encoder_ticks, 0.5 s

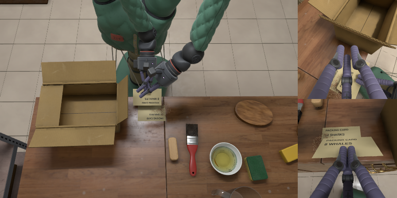R joints -52 20 79 76 51 -50 121, 421 190 73, 80 25 -55, 52 -74 42, 3. L joints 24 6 25 120 86 34 56, 489 189 193, 57 -59 -57, -42 -81 41, 15. Torso joints 302. Camera 830 317 1019, -36 -11 -93, -30 96 1
1462,2275,2944,2915,2631,1480,3424,3,2323,2113,2330,3416,3029,2436,2683,15,302

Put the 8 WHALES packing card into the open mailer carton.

1466,2171,2936,3011,2589,1535,3398,0,2323,2112,2331,3417,3030,2436,2682,15,302
